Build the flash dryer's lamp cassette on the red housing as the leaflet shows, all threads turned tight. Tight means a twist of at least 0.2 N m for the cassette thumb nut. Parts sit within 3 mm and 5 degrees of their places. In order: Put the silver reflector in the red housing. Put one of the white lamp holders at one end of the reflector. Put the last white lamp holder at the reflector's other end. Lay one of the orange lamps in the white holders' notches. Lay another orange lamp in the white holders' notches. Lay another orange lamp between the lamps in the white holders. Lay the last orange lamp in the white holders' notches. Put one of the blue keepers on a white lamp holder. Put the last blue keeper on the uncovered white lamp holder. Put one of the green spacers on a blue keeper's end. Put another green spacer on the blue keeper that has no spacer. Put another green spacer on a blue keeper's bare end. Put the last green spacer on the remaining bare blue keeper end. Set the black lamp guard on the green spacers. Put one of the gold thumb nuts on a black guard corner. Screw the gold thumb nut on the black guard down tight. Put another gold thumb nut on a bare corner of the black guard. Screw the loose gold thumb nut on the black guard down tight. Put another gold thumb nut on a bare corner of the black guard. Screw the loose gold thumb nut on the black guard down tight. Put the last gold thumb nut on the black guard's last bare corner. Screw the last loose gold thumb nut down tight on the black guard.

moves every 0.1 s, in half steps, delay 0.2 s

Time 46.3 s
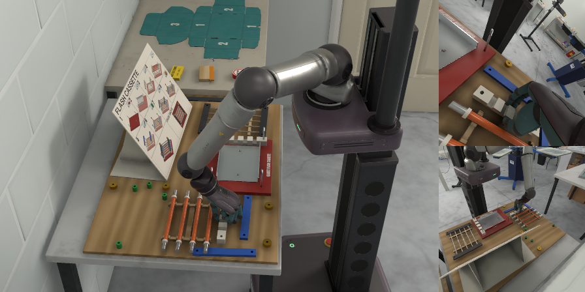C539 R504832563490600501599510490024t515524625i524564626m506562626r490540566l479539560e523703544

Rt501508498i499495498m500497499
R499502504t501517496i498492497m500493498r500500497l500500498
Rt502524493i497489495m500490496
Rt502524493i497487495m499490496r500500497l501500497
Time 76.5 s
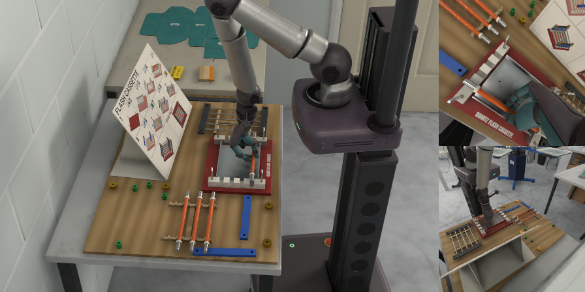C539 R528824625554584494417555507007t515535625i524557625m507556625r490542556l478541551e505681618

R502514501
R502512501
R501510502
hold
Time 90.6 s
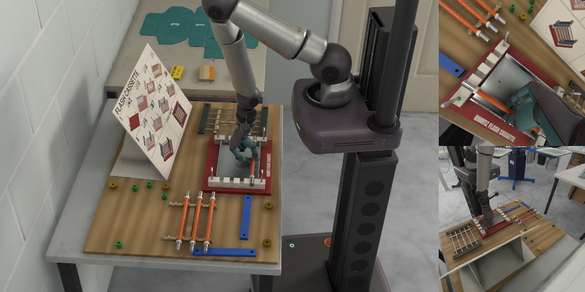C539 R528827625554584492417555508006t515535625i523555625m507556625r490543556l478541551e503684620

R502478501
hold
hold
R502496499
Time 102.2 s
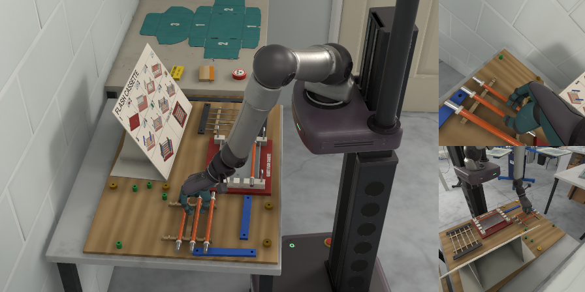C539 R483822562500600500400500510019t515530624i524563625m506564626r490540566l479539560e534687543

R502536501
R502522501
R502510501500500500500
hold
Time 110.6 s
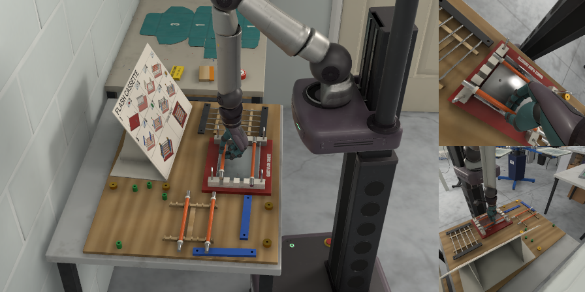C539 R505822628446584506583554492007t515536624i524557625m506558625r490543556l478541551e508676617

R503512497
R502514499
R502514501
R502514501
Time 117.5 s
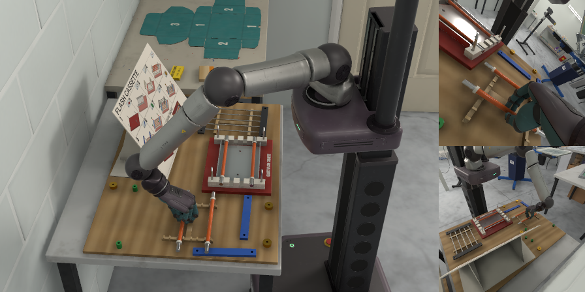C539 R473830563499600500600501490007t515535624i523557625m506557625r490540560l479539555e505713563

R562436491
R597452490
R617474503r500501499l500501499
R622488535
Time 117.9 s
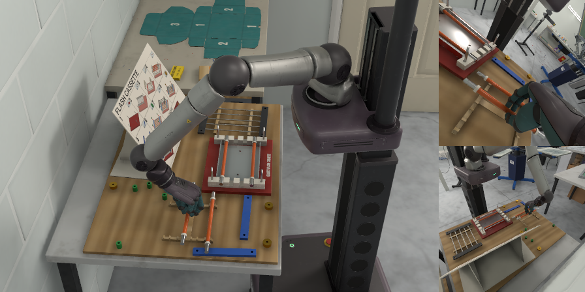C539 R479820561499600499600501490007t515535624i523557625m506557625r490541557l479540552e508704561

R607496572e516450512
R585498605501500498500r499501499l500501499
R562500626
R546500635
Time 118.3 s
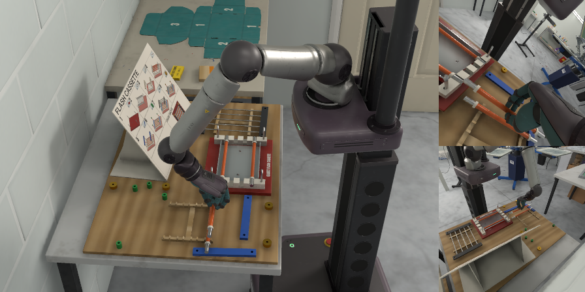C539 R498818568499600500600501490007t515535624i523557625m506557625r490542556l478541551e515692558

R537500639
R531500641
R529500641
R527502642
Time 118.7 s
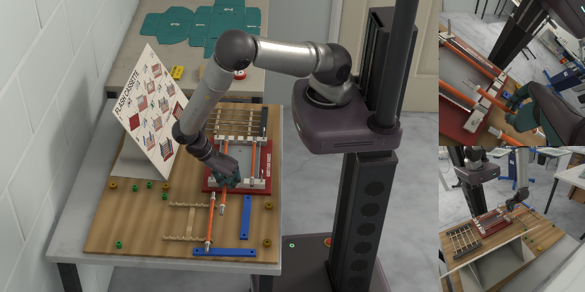C539 R506819590500600500600500490007t515535624i523557625m506557625r490542556l478542551e512689565

R528504638
R525506628
R522510610e471532543
R515514585e475534530
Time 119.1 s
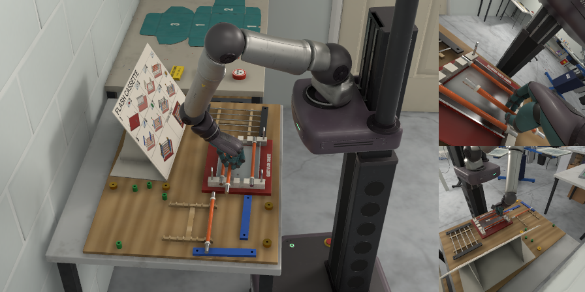C539 R510819613500600500600500490007t515535624i523557625m506557625r490542556l478542551e506690576

R511514555e483530519
R506510528500500500500e489518511
R504504513
hold
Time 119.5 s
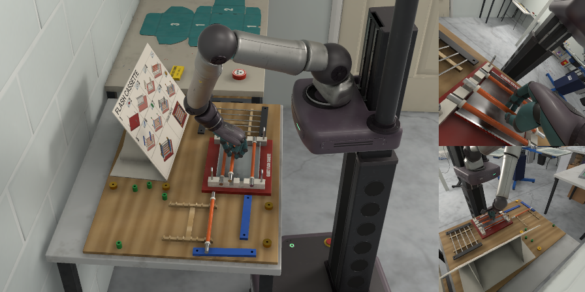C539 R512821627500600500600500490007t515535624i523557625m506557625r490542556l478542551e501695583

hold
Rt500510497i499496499m500494497r500501500
hold
hold
hold
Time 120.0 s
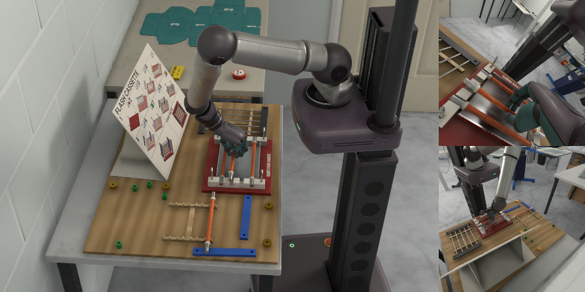C539 R513822628500600500600500490007t515535624i523557625m506557625r490542556l478542551e501696583

R501500498
hold
hold
hold
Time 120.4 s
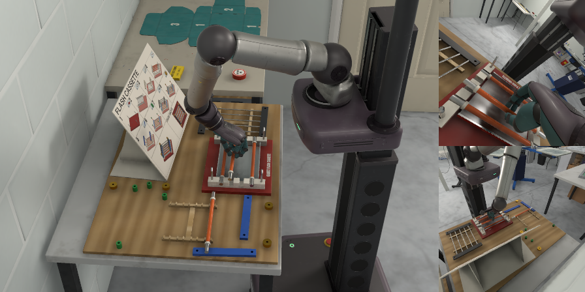C539 R513822627500600500600500490007t515535624i523557625m506557625r490543556l478542551e501696583

R501498502
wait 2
R502502501500498500500
R504506499
R504510499500496500500
R504512499
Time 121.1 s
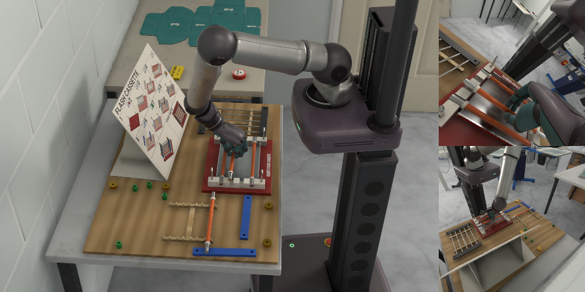C539 R512822627500600500600500491007t515535624i523557625m506557625r490543556l478542551e501696583

R502512501
R502512501
R502514501
R502514501
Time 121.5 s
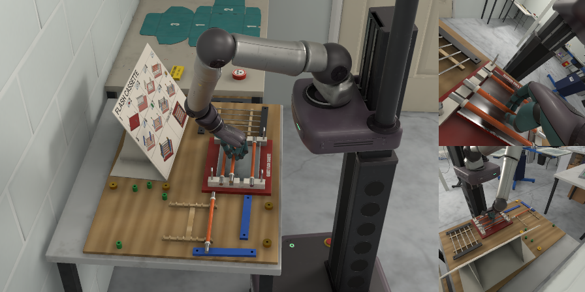C539 R513824627500600500600500492007t515535624i523557625m506557625r490543556l478542551e500697583

R502512501
R500508500
R500506500
hold
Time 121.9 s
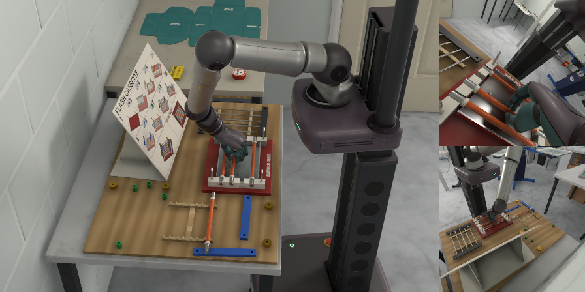C539 R513826627500600500600500492007t515535624i523557625m506557625r490543556l478542551e499699583

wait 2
R502500501t500506498i500498499m500497498
Rt500501500i500499500m500499500
R502492501t500498500i500502500m500501500
R502476501t500499500m500501500
R504458491i500501500
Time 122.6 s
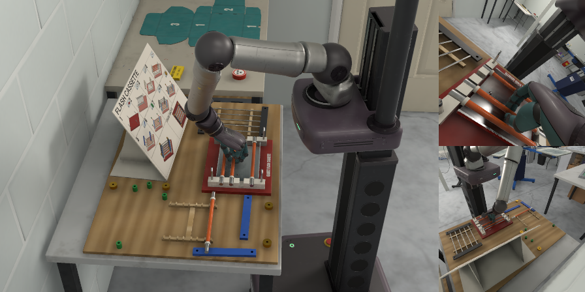C539 R513827627500600500600500492009t515534624i523558625m506557625r490543556l478542551e499700583

R508444469t500501500i500501500m500502500r500499502l500499501
R514444440i500501500m500503500r500498504l500498504
R520456409500502500500t500500501i500501500r500499503l501497504
R523474388r500499506l501499505
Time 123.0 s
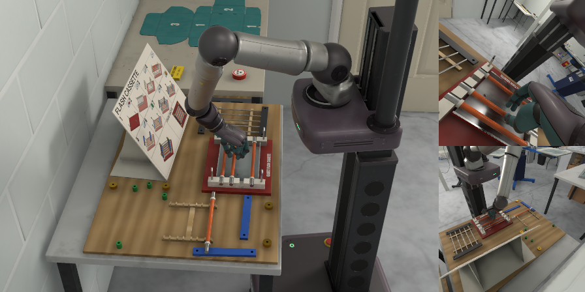C539 R513820624500600500600500492011t515534624i523559625m506559625r490542557l478541551e502695581

R522488376t500499500
R510496371m500500501r500500504l501500503
R491498372r500500502
R472500375r500500502l500500502
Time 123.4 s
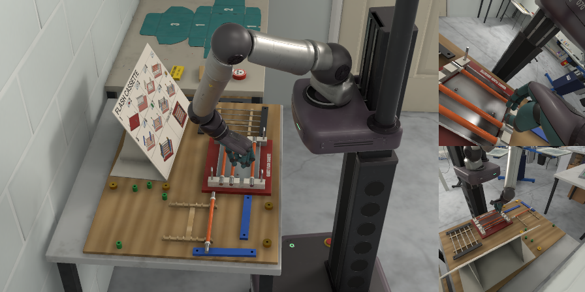C539 R516816605500600500600500491013t515533624i523560625m506561625r490541563l478539557e510687570

R452500380498502501500
R437500387r500499501l500500501
R427500394
R423502401
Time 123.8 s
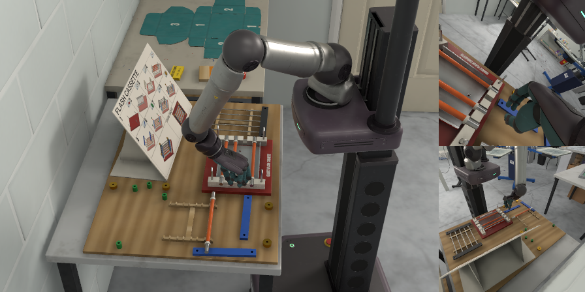C539 R511816584500600500600500491013t515533624i523560625m506561626r490541565l478539559e516687560

R423504409e492536486
R433510423
R449514444
R469516465
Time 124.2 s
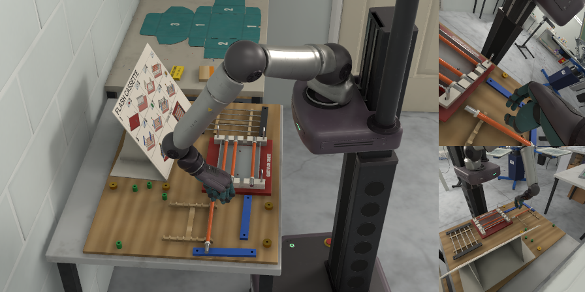C539 R498816567500600500600500491013t515533624i523560625m506561626r490540566l478539559e517691556

hold
hold
hold
R501498502
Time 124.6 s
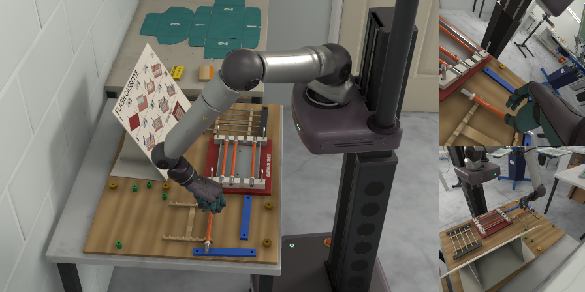C539 R493819561500600500600500491013t515533624i523560625m506561626r490540566l478539559e516696555

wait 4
R501498504
hold
hold
R502516501t500497500i500503500m500503499
R504532501500502500500
R504546501m500502500
R504550501
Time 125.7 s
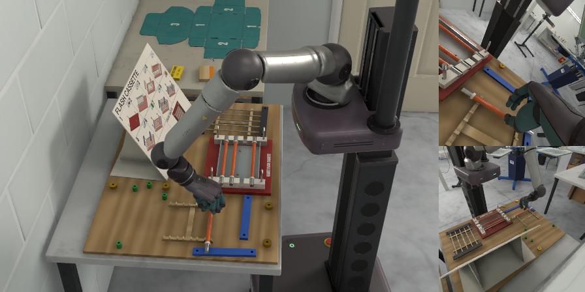C539 R492819561500600500600500491014t515532624i523561625m506561625r490540566l478539559e516696555

R502544501
R502538501
R502524501
hold
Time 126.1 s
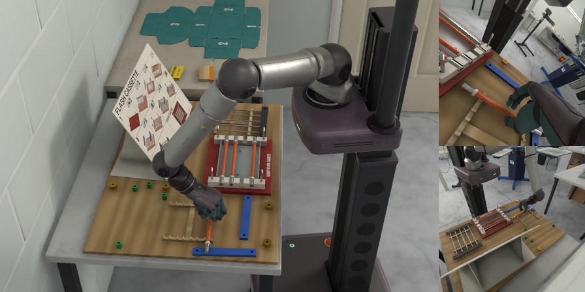C539 R493827561500600500599500490019t514530624i523563625m506563625r490540566l478539559e513703554

hold
hold
hold
Rt501505500i500496500m500495500
